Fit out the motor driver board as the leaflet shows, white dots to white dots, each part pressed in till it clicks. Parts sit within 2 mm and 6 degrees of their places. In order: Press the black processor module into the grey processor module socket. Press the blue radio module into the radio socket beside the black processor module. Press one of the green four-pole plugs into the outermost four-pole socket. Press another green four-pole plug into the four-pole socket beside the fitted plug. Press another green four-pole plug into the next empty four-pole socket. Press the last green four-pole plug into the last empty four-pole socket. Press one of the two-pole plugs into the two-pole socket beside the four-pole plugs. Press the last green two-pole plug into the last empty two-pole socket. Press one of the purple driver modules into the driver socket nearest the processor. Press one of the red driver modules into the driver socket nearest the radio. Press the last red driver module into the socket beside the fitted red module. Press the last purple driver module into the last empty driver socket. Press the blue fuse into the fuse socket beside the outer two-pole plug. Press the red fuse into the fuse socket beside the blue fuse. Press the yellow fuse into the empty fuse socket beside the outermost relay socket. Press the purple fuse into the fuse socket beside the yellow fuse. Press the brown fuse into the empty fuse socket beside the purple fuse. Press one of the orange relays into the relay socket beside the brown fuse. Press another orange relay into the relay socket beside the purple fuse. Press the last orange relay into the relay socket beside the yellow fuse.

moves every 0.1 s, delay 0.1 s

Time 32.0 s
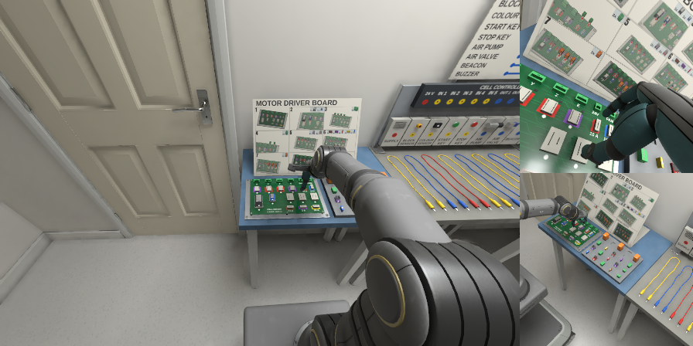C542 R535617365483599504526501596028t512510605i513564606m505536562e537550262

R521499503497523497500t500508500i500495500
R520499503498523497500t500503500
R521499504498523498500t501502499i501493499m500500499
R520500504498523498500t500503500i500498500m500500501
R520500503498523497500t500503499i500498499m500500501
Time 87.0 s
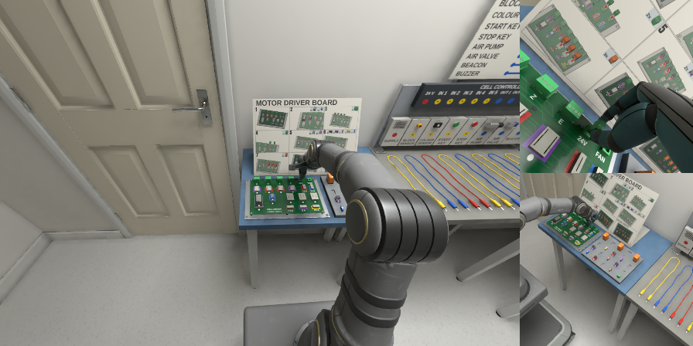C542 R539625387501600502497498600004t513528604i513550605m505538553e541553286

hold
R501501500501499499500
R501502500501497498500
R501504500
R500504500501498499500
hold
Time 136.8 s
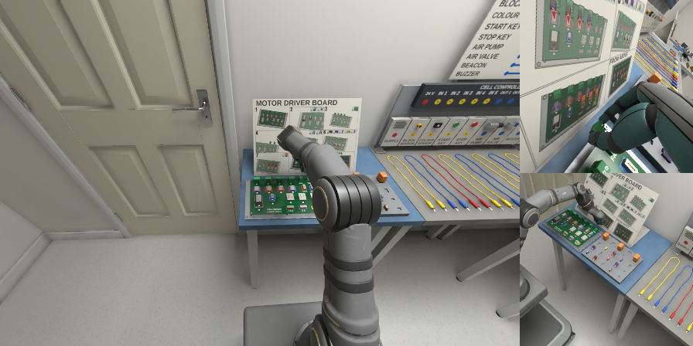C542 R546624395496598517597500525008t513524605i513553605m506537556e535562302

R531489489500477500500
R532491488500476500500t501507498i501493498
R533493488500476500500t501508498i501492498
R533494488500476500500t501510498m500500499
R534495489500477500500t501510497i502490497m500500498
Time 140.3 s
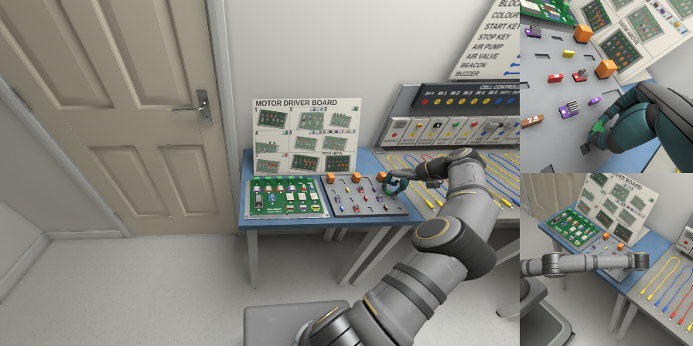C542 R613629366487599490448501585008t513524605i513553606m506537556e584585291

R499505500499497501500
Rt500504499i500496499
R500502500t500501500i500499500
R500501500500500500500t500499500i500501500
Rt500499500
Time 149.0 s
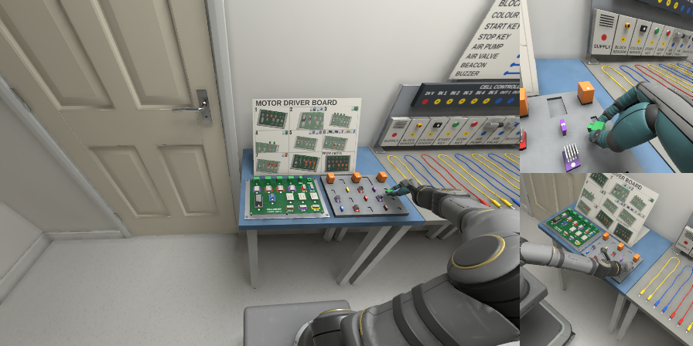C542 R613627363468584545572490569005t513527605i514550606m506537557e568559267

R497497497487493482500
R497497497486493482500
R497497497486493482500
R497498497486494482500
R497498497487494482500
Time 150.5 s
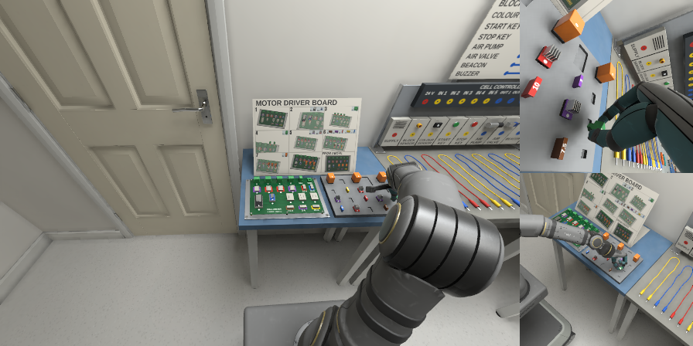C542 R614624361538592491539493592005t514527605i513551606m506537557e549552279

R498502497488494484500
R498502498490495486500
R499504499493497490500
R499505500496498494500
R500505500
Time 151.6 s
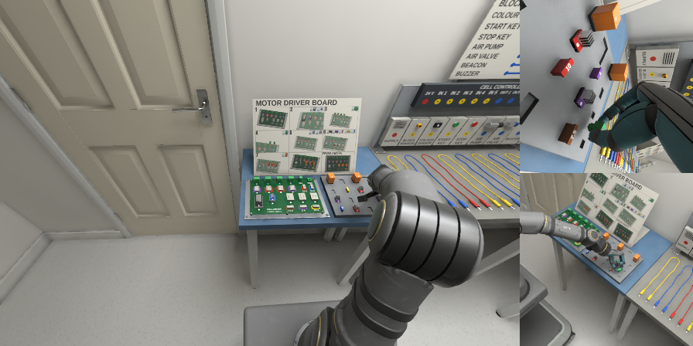C542 R613626360558579481531500595005t514527605i513551605m506537557e546552282

R501505501499499502500
R500504501
hold
R500502500
Rt500503499i501497499
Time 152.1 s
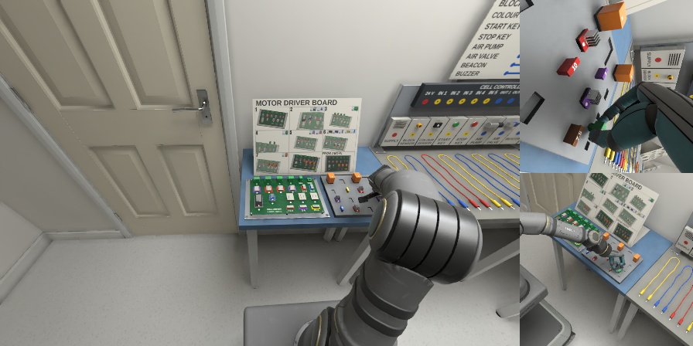C542 R612629356556580481530502595005t514527605i513551605m506537557e545554279

Rt500501500i500499500
Rt500499500i500501500
Ri500501500
Rt500498500i500502500
Rt501497500i500502500
Rt500495500i499505500m500500501
Rt500497500i500504500m500500502
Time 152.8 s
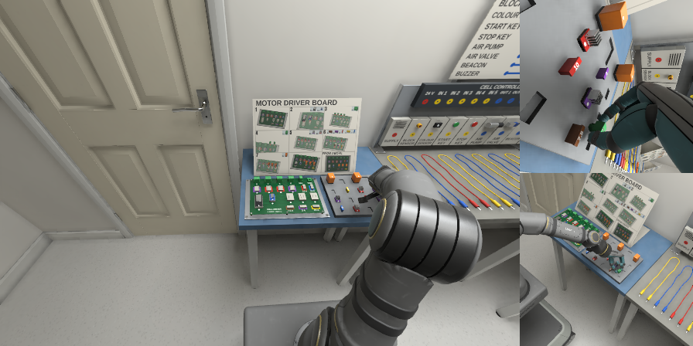C542 R613629360556580481529502596009t514524605i513553606m506537557e547552282

Rt499498500
Rt499500500m500500502
hold
Rm499500502
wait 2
R498497501m500500501
R497495502
R494491503
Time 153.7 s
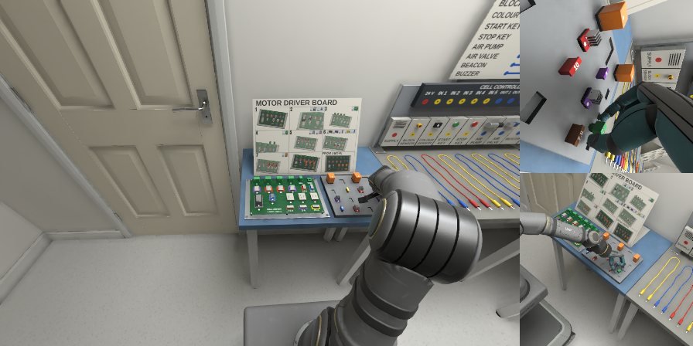C542 R613628360556580481529502596013t513522605i513557606m505537561e547552282

R493489503
R492484503
R492481503
R494480503
R496482502499500500500
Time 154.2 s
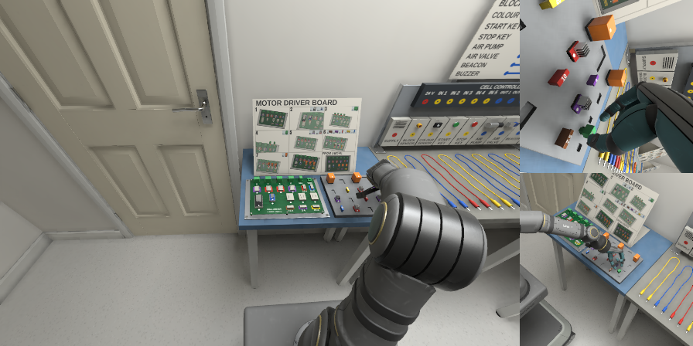C542 R611623361556580481529502596013t513522605i513557606m505537562e546552280

R498488501
hold
R500498500
hold
hold
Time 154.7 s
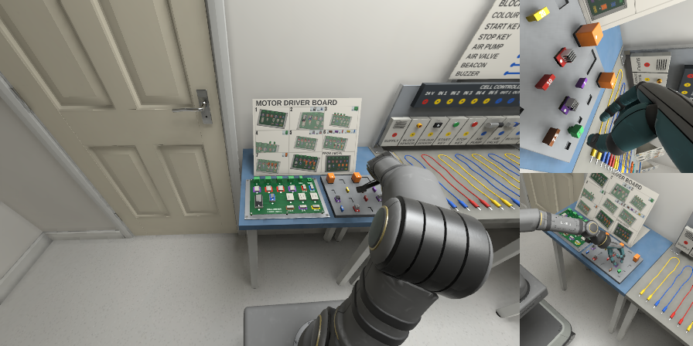C542 R608619357556580480530503595013t513522605i513557606m505537562e543552275

hold
Rt500499500i500502500m500500501
Rt500492501i500509501m500500510
Rt500481501i503520501m499509527
Rt500473499i506527499m498533540
Rt500475498i505523498m500549533
Ri505514497m501540516
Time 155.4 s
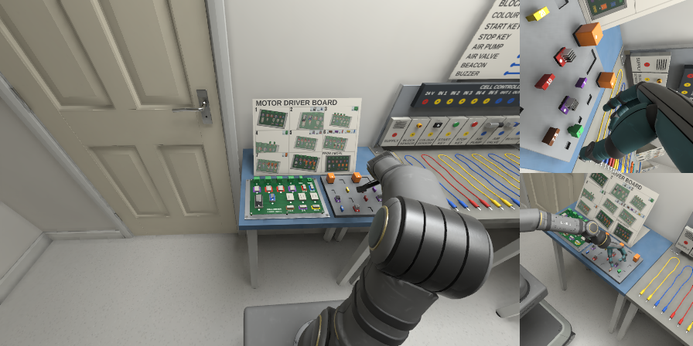C542 R608619357556580480530503595053t513501606i517580606m504553597e543552275

Rt500492498m502524502
Rm501511499
hold
Ri500503499
hold
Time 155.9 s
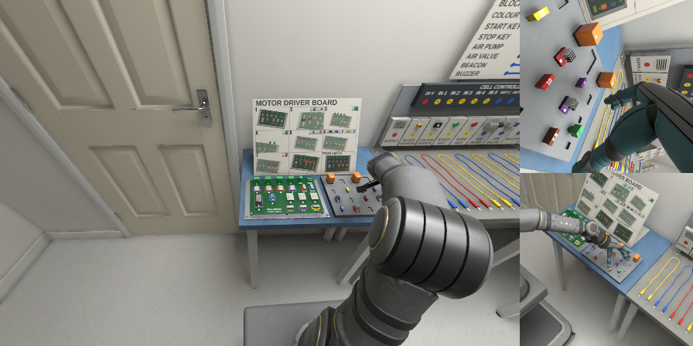C542 R608619357556580480530503595081t513489603i520586605m505589605e543552275

hold
R501500501501502500500t500508501i500496500m500495500
R501499501502504501500t500514501i500490500m500489500
R502499500503508502500t500516501i500488500m500487500
R502498500505512502500t500513500i500492499m500487500
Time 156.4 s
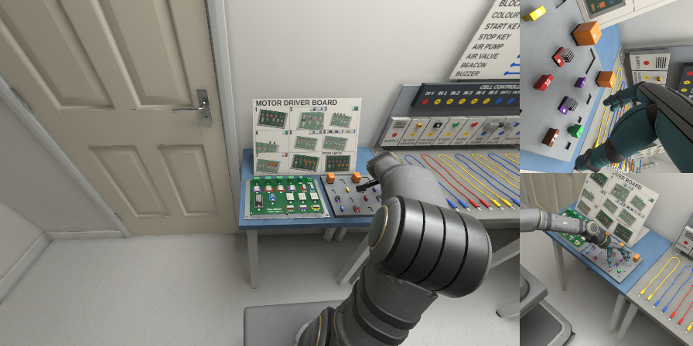C542 R608619357555581480532502595070t513499604i520580606m505582605e543552275

R503498500507516503500t500513500i500492499m500488500
R503498500508519504500t500514500i500488500m500488500
R504499500509521504500t500514500i500487500m500488500
R504500500509522504500t500511500i500488500m500488500
R504499500509522504500t500503500i500489500m500490500
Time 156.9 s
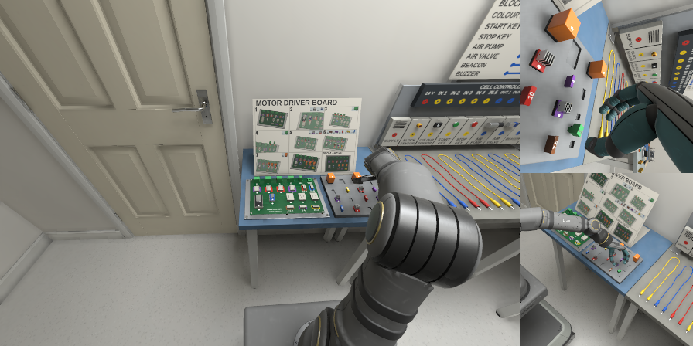C542 R609619357545586476555494583032t513519605i520564605m505563605e544553277

R505499499509523504500t500502500i500495500m500495500
R505500499510523504500t500499500m500499500
R504500499510522504500t500504499i500499500m500499500
R504500499509522504500t500501500i500498500
R504500499509522505500t500502500
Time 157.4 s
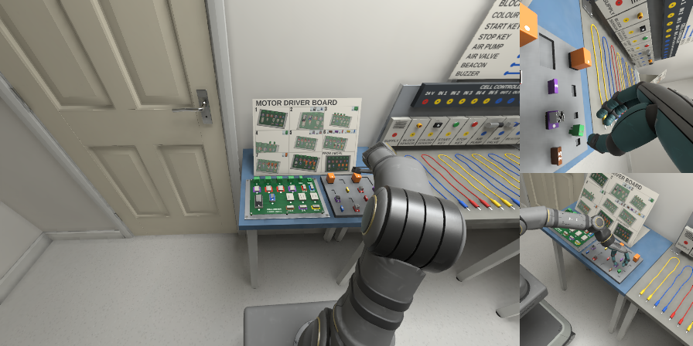C542 R612618360532592476579488560021t513523604i520557605m505556605e546553285

R505500499509522505500t500503500m500498500
R504501499509522504500t500501500m500499500
R504501499509522504500
R504501499509523504500t500499500
R504501498510522504500
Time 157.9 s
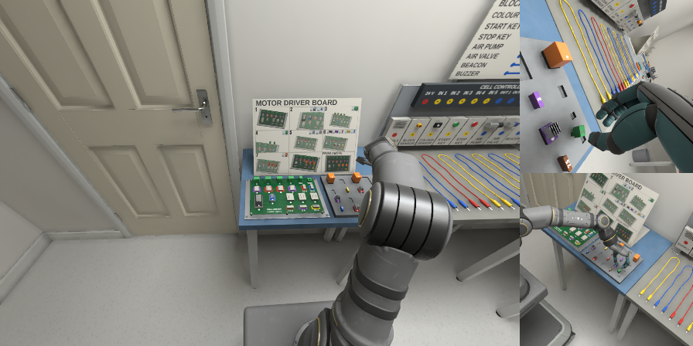C542 R613618360518596480595488530018t513524604i520555605m505555605e547555290

R504501498510522504500
R503502498509522505500
R503502499509523505500
R503502499509522505500
R503502499509522504500e508505507
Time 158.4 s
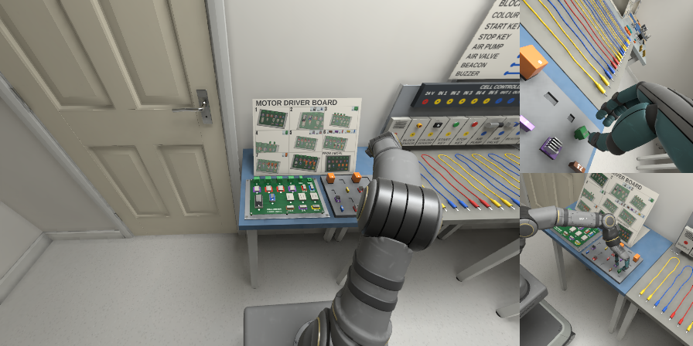C542 R614619359506599490600493497019t513524604i520555605m505555605e549558294

R502502498508520504500
R501502499507517503500
R501504499505512502500
R500506500
R501505500
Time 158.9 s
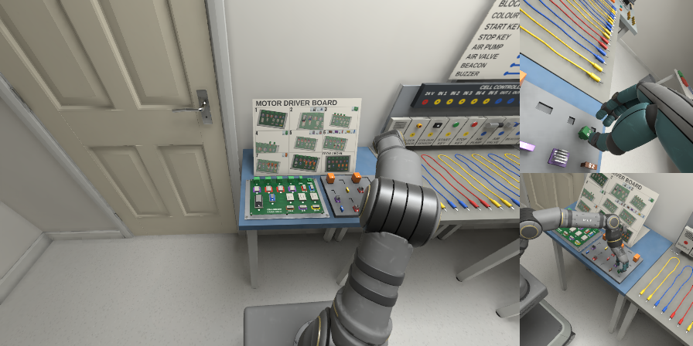C542 R615621359500600500596500471019t513524604i520555605m505555605e551560297

R500503500
hold
hold
hold
R500505500500501500500
R501510500
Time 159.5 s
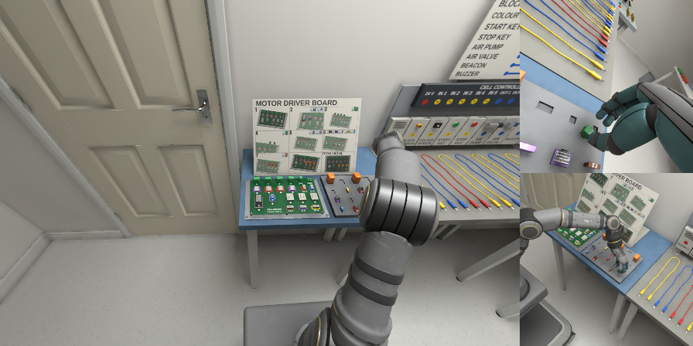C542 R615622359500600500596500471019t513524604i520555605m505555605e551560297

R501514500500502500500
R501515500
R500512500
R500508500
hold
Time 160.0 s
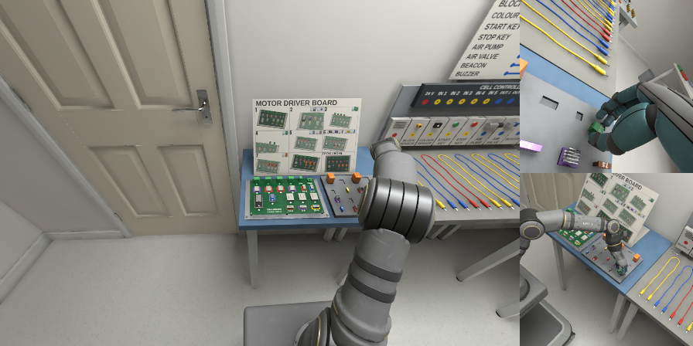C542 R615628359500600500595500469019t513524604i520555605m505555605e552561298

hold
hold
Rt500504500i500495500m500496500
hold
Rt500504500i500495500m500496500
Rt500504500i500495500m500495500
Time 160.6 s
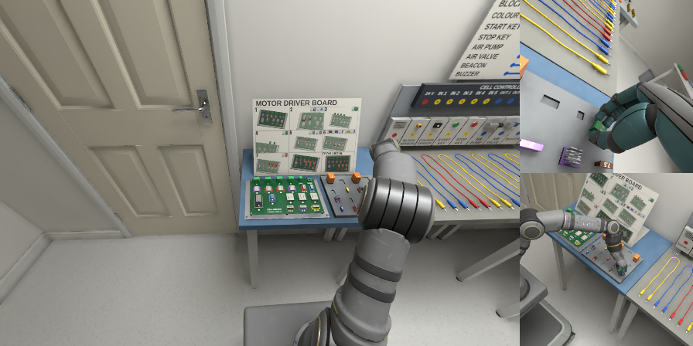C542 R615628359500600500595500469012t513527604i520551605m505551605e552561298

Rt500504500i500495500
Rt500499500m500495500
Rt500504499i500498499m500499499
Rt501509497i499497498m500498498
Rt501512496
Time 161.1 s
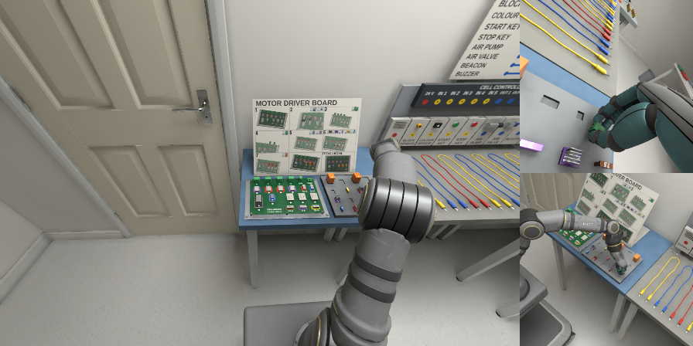C542 R615628359500600500595500469008t513527605i520548605m505549605e552561298

hold
Ri499495498m500495498
Rt501508498i499494498
hold
hold
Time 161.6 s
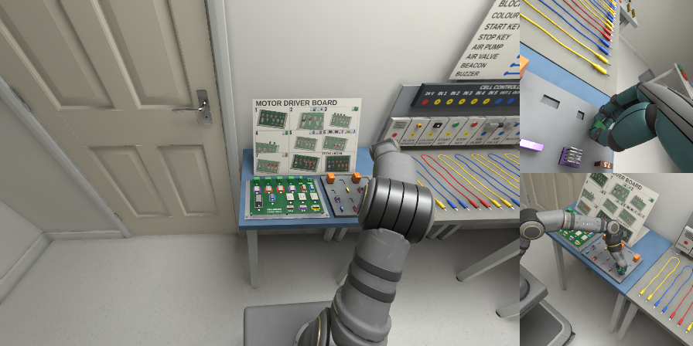C542 R615628359500600500595500469007t513529604i520548605m506549605e552561298

R500496500
R499490501
R492482504500498500500
R482477508500496500500
R468477514500494501500
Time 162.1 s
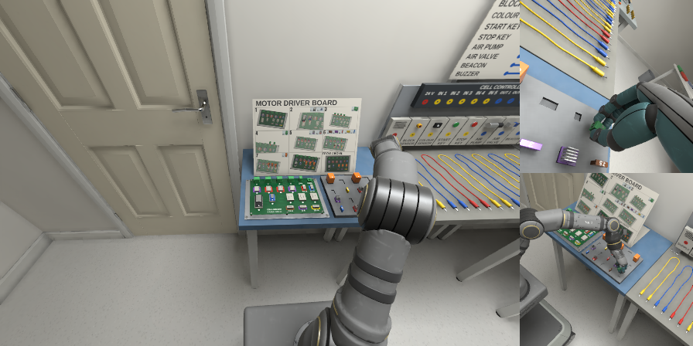C542 R613624360500600500595500470007t513528604i520548605m506548605e551561298

R456480520500493500500
R448486523500492500500
R444490525500492500500
R443493525500492500500
R443496525500492501500
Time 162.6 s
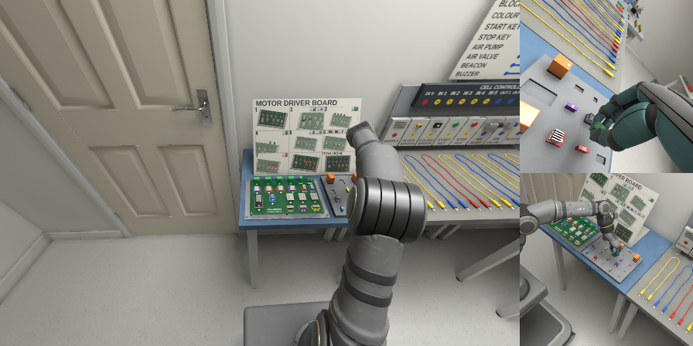C542 R592617369500600501598500481007t513528604i520548605m506548605e545558296

R443498525500492501500t501510497i499496499m499496499
R443499525500492501500
R443501525500492500500
R443502525500491500500
R444505524500491500500
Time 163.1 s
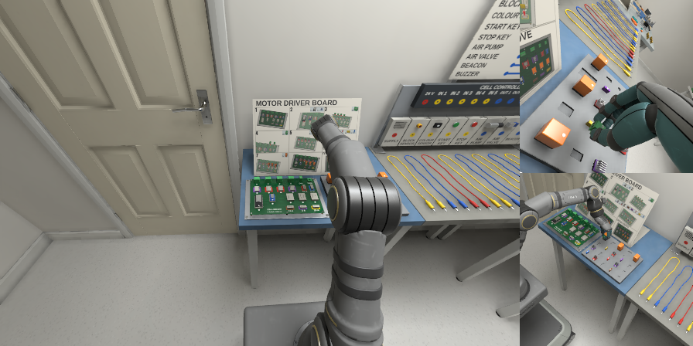C542 R568617379500600500600500493007t513529604i520548605m505549605e538561300

R445508523500492500500
R452513521500493500500
R461516517500494500500
R476517511
R489515505
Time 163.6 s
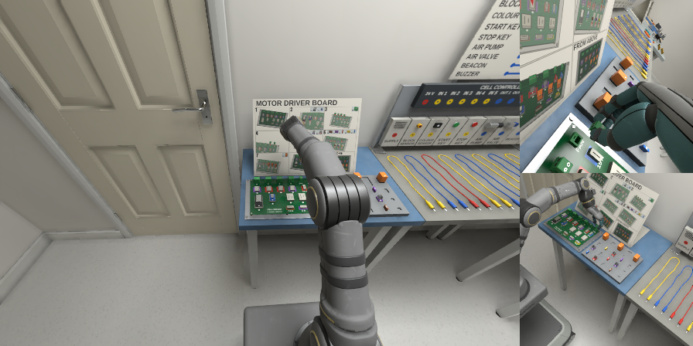C542 R550621387500600500600500502007t513529604i520548605m505549605e533565305

R497510502500499501500
hold
hold
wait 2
R501501500500499498500
R500502500499498497500
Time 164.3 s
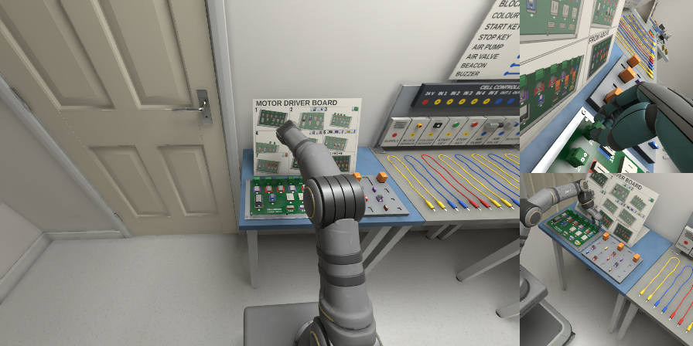C542 R548624388500600500600500504007t513529604i520548605m505549605e532566307

R500503500
R500503500
R501503500
R501503500
hold
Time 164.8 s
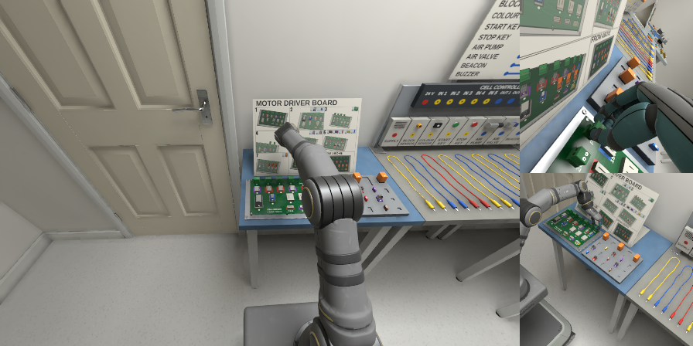C542 R548625388502600499600498505007t513529604i520548605m505549605e531567307

hold
hold
R500503500t502516494i499491497m500492496
R500504500t503525489i498487495m499488493
R501505500t503526488i497486494m499487493
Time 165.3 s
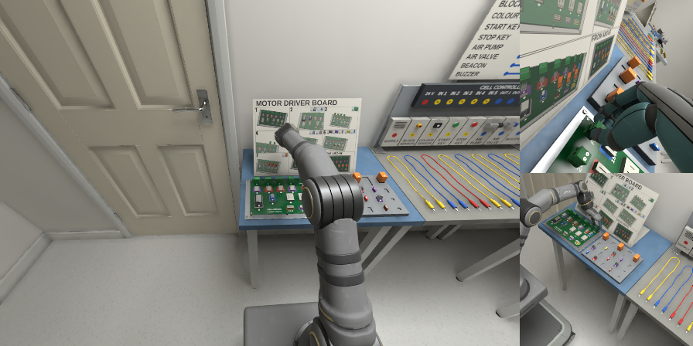C542 R548626388502600499600498505006t513529604i520548605m505548605e531567307

R501506500t503527487
Rt502524489m501487493
Rt502523489
Rm500486493
R501505500499500500500
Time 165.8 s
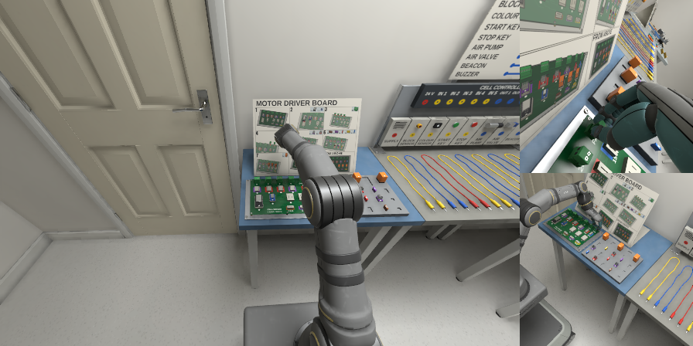C542 R546628384502600500600498505003t514532603i520547605m507548605e530568304

hold
hold
R501503499
R501501499
Rt501522489i498487494
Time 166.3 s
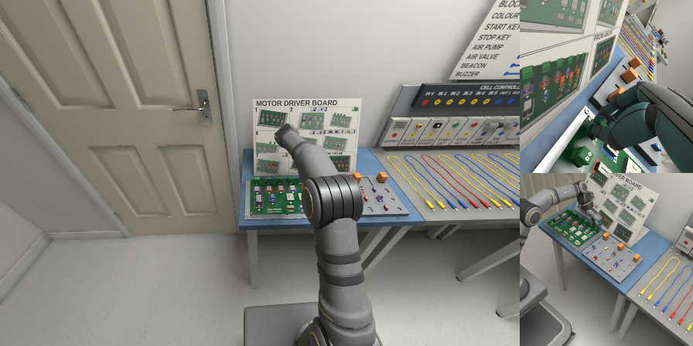C542 R546628384502600499600498506002t514533603i519547605m502547605e530568304

R501501499
hold
Rt500522490i497489495m502486492
hold
hold
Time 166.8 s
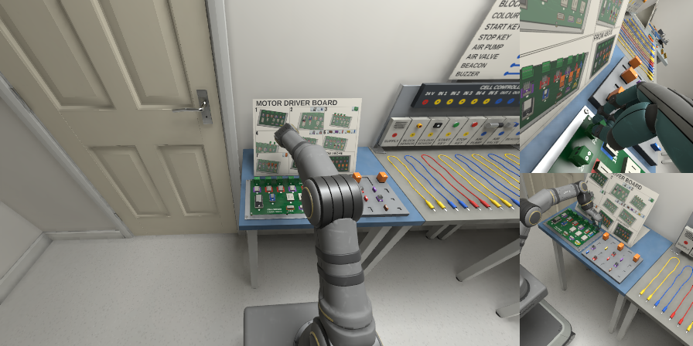C542 R548626388502600499600498506000t514533603i521545604m503548605e531567307

R501500500t499518492i496492497m500489494
R501498500t498515494i496494498m500490495
R501496500t498513495i497494498m500491495
R501494499t498511496
R501493499t498510496i499494497m501492495
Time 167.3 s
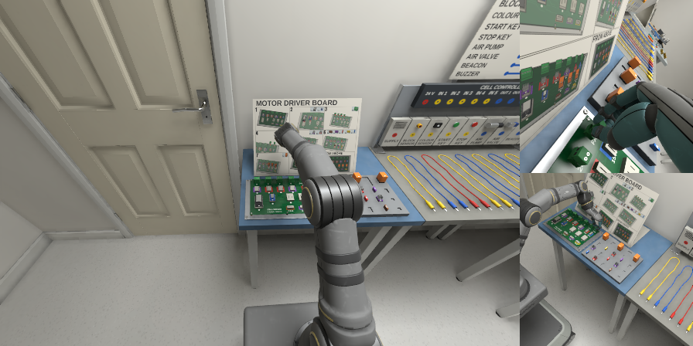C542 R548626388502600499600498506002t513532603i520546605m504549605e531567307

R501492500t498507497i499496498m501493496
Rt497505498i499498499m501495497
Rm500495498
Rm500494498
Rt500506499i499499500
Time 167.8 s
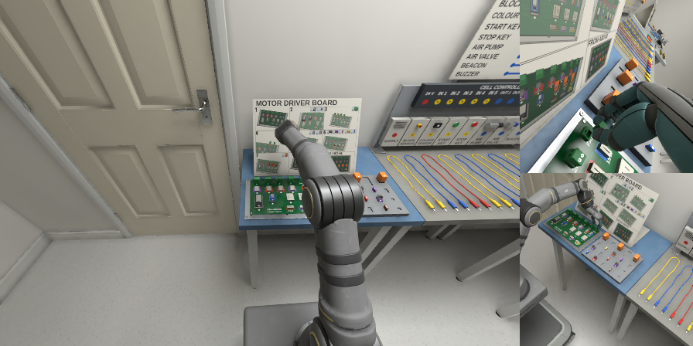C542 R548623388502600499600498506003t511531603i520544604m505549605e531566307

hold
hold
R502495499
R505490498500499499500
R516485493e509491490
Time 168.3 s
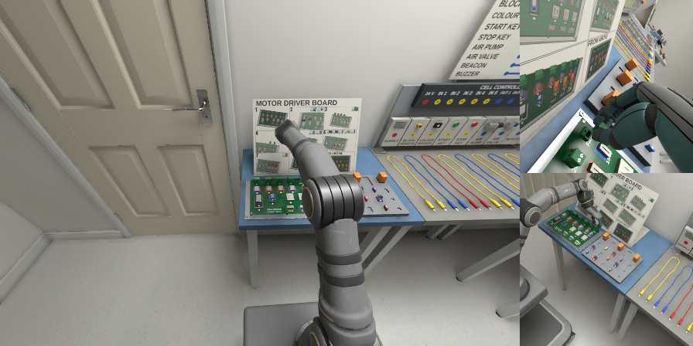C542 R548622387502600499600498506004t511530604i519545605m506549605e532566306

R529483488500497499500
R544483481501496499500
R554484477501495498500t501507498i500500499
R561487474501495498500
R564491473500495498500t502508497i500499500m499493497
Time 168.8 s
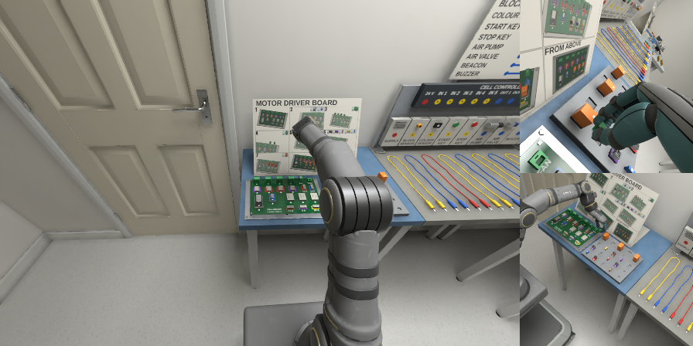C542 R563616381504600500599496511004t511530604i519545604m506549605e536560299

R565495472500496498500t501509497i500498500m499492496
R565498472500496497500t501510496i499497499
R565500472501495497500t500507497
R564503473501495497500t500506498i499498499m500494497
R564509473501495498500i500499500
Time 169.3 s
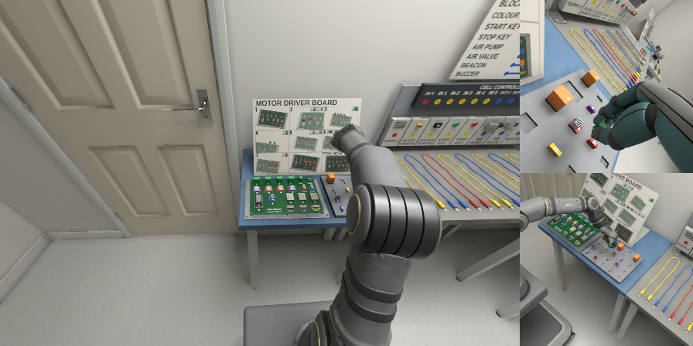C542 R590615370508600501598492517003t513531604i519545605m505548605e542554288

R561515474501495498500
R551522478501495498500
R539526483501496498500
R523525490t499509497i499497499m500493497
R511521495t499506498i499499499m500495497
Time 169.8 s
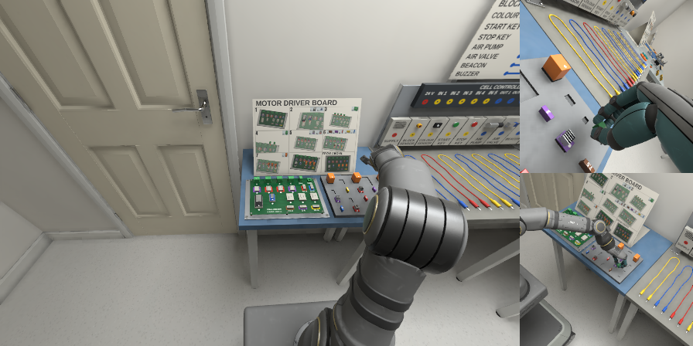C542 R611623357510599503597489524004t513531604i520546605m505548605e545554282

R504513499
R501506500
Ri500499500m500495498
hold
hold
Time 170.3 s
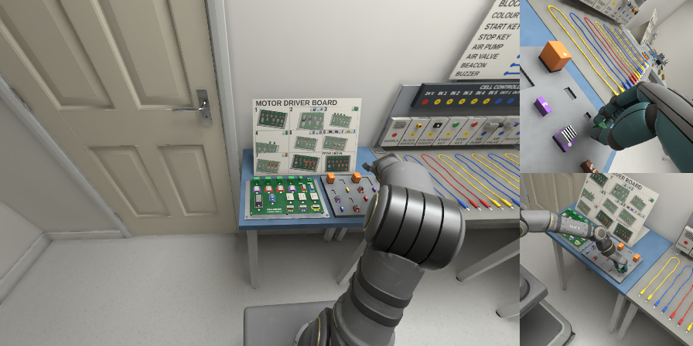C542 R614627360511599503596489524004t513531604i520546605m505548604e548554287

R501501500500499503500t499505499
R502503500501498505500t499504499i500499500m500496499
R502504500501498506500t499503499i500501500m500497499
R502504500
R501503501t499503499
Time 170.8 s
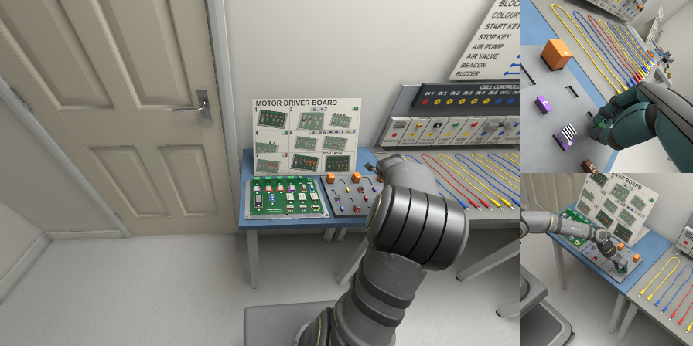C542 R614628360506600504596493526005t513530604i520546605m505549605e548554286

R500503500500500501500t499502499m500497499
hold
Rm500498499
Rt500501500m500499500
Rt500499500m500501500
Ri500502500m500501500
Rt500498500i500503500m500502500
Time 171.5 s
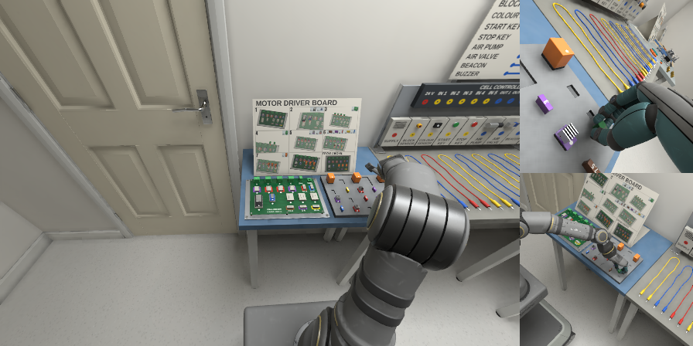C542 R613629356504600504596495526006t513530604i520547605m505549605e547555283

Rt500497500i500504500m500503500
Rt500494500i500508500m500506500
Rt500493500i500508500m500507500
Rm500505500
hold
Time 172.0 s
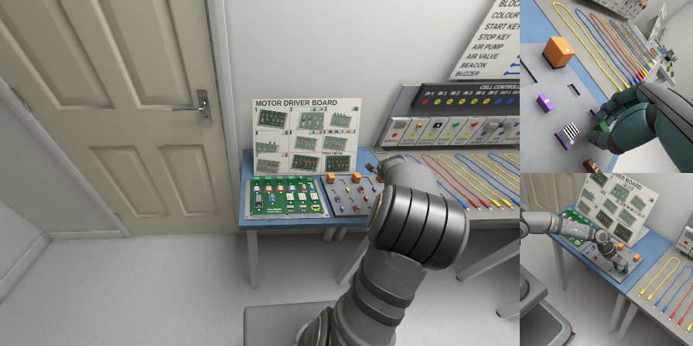C542 R614629360504600504596495526018t513524604i520554605m505555605e549554287

hold
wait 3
R500497501
R500494501
R500489500
R500485500
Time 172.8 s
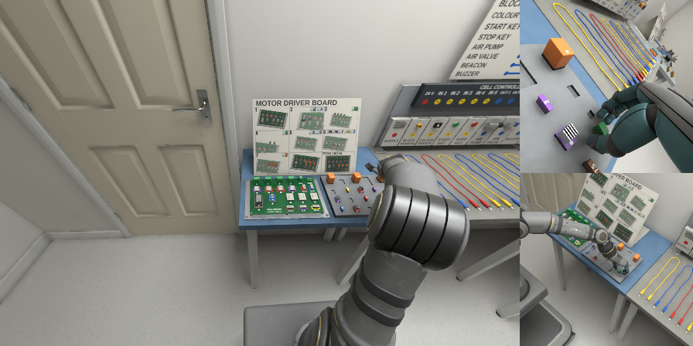C542 R614628360504600504596495526024t513521604i520557605m505558605e549554287

R500484500
R500486500
hold
R501496501
hold
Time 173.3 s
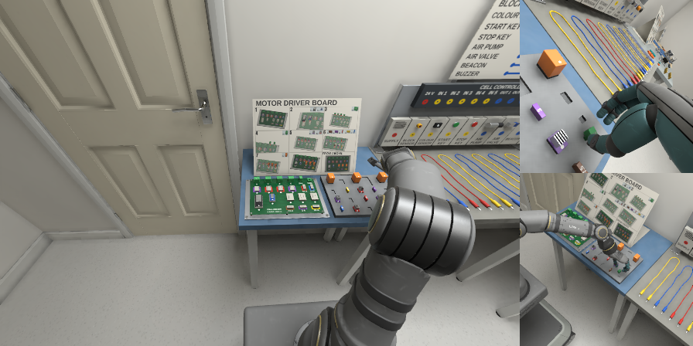C542 R614622360504600504596495526024t513521604i520557605m505558605e548553285

hold
R500500500
hold
Rt500499501i500502501
Rt500492502i499510502m499494497
Rt500482502i497521502m499482481
Rt500474499i495526499m499480467
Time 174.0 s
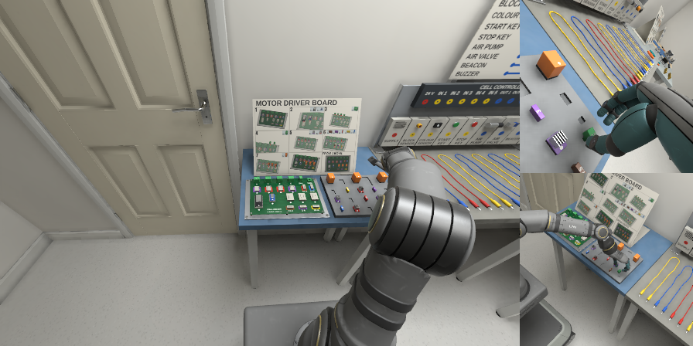C542 R614622360504600504596495526029t513517605i520563607m505554603e548553285

Rt500476497i495522497m501487466
Rt500484497i495512497m501497478
Ri497505498m501499491
Rm500499495
Rm500499496
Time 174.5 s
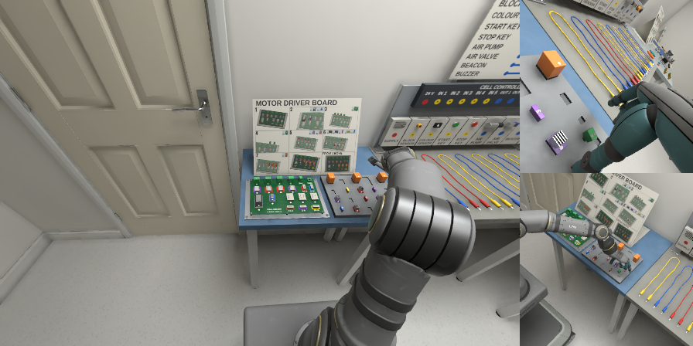C542 R614622360504600504596495526060t513490603i513588604m505537566e548553285

hold
Rt500504501i500497501
R500500500500498500500t500511501i500489501
R500499500500496500500t500516501i500484501
R500499500500492500500t500513500i500486500
R501499500499488500500t500512500i500488500
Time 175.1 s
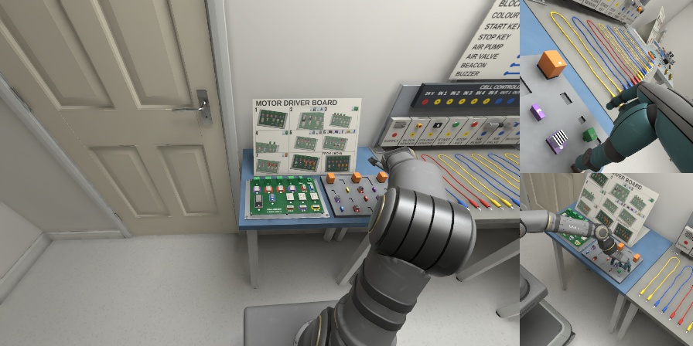C542 R614622360504600504596495528046t513499605i513578605m505536562e548553284

R501499500499484500500t500512500i500487500
R501498500499480500500t500514500i500487500
R500498500499477501500t500511500i500490500
R501498499499476501500t500508500i500496500
R501499499499475501500t500502500i500497500
